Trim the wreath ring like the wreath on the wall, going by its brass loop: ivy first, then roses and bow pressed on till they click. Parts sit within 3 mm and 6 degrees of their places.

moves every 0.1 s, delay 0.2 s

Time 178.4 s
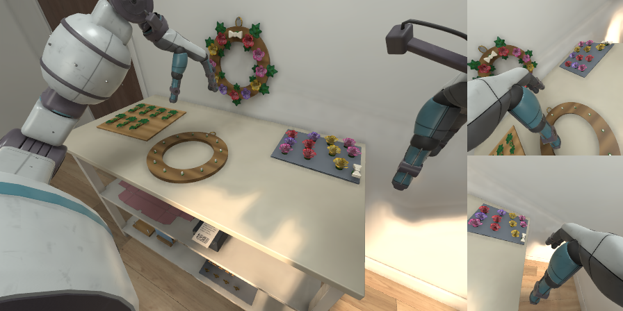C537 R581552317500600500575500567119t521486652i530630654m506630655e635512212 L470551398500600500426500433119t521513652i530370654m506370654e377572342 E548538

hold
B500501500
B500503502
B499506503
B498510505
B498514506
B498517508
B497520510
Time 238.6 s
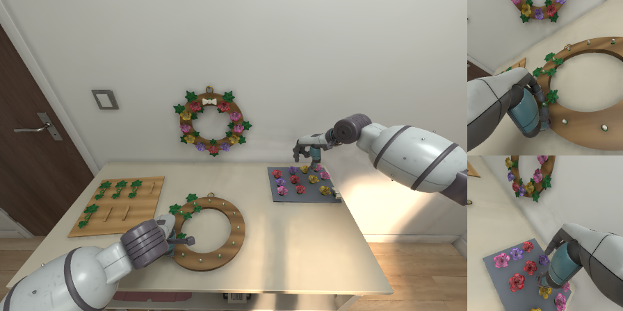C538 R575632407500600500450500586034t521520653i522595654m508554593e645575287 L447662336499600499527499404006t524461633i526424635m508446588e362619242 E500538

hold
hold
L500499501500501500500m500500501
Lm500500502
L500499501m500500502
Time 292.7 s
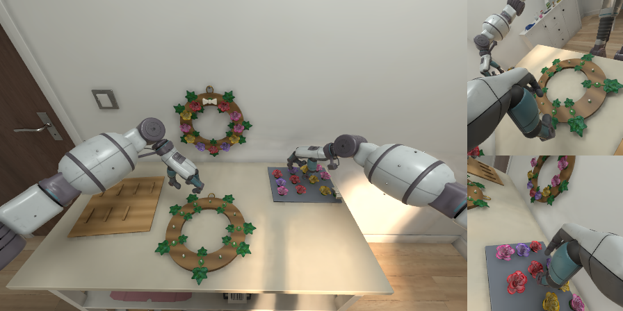C538 R572647410491599510431486571031t521523653i522594654m508554593e643583286 L452638376500600500404500528030t524477635i524407636m508445593e372591293 E500538

L428492499500479500500e463484461
L429490499500479500500e466482462
L431491498500479500500e470481464
L436492499500481501500e475482467
L444493499500484501500e480484473
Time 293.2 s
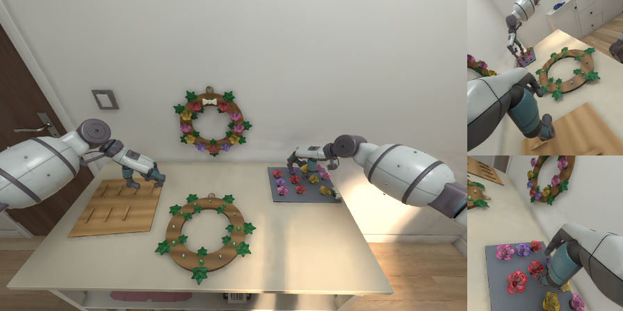C538 R572647410491599510431487571031t521523653i522594654m508554593e643583286 L416633375500600500400500491030t524477635i524407636m508445593e353583273 E500538

L460495499500488500500
L474497500500492500500
L488497500
hold
hold
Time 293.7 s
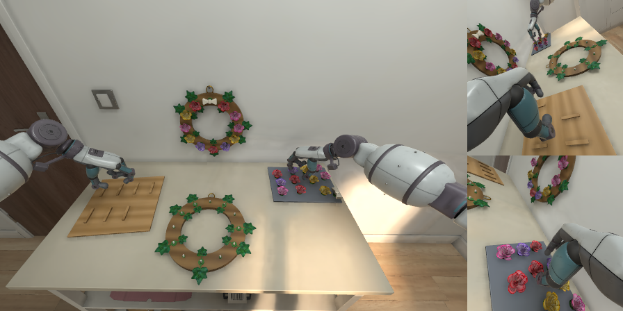C538 R572646410491599510431487571031t521523653i522594654m508554593e643583286 L392630374500600500406500466031t524477635i524407636m508445593e344576261 E500538

hold
hold
R500505499
R501511499499500500500
R501518499 L500501500500499500500
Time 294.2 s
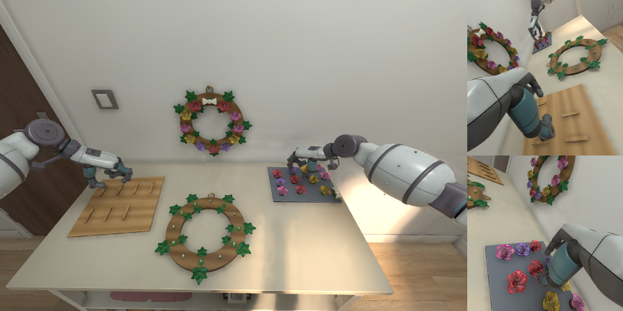C538 R572647410491599510431487571031t521523653i522594654m508554593e643583286 L391630374500600499406500465031t524477635i524407636m508445593e343576260 E500538

R500521500
R500520499
R500515499
R500507500
hold
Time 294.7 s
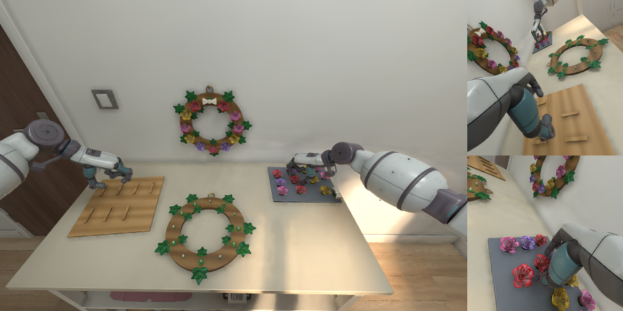C538 R573656409491599509431487571031t521523653i522594654m508554593e641587286 L390630374500600499407500464031t524477635i524407636m508445593e343576260 E500538

L500500500
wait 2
Rt500503500i500497500
Rt500505500i500494500
Ri501491500
Rt500504500i500496500
Rt500504500i501496500
Rt500500499i499500500m500500499
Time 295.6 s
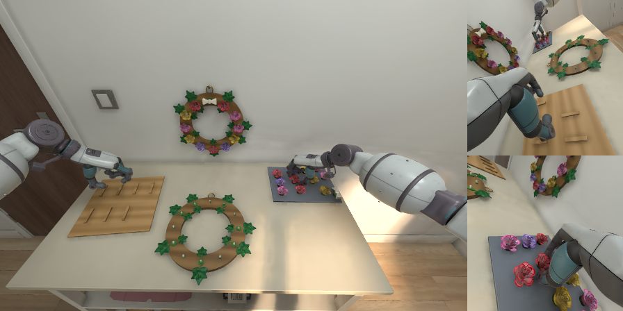C538 R573657409491599509431487571025t522526653i522588655m508554593e641588286 L390630374500600500407500464031t524477635i524407636m508445593e343576260 E500538

Rt500499500i500499500
Rm500500498
Rt500501500
Ri500499500
Rm500500499
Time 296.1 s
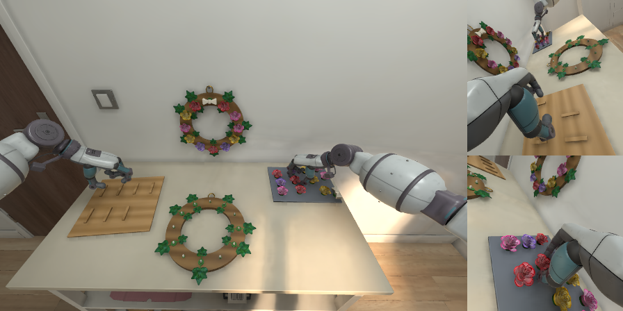C538 R573657409491599509431487571024t521526653i522587655m508554592e641588286 L390630374500600500407500464031t524477635i524407636m508445593e343576260 E500538

R500499500
R500493500
R499484500i500498500
R492470498e506486501
R482461495e506483502
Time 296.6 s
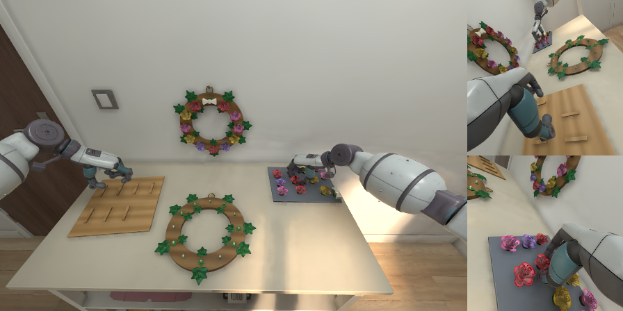C538 R573656409491599509431487571023t521527653i523587655m508554591e641587286 L390630374500600499407500464031t524477635i524407636m508445593e343576260 E500538

R463467489t500502500e502487505
R445482483e495497508
R434494480e489505511
R432497480500501501500e486508513
R432500479e482510514
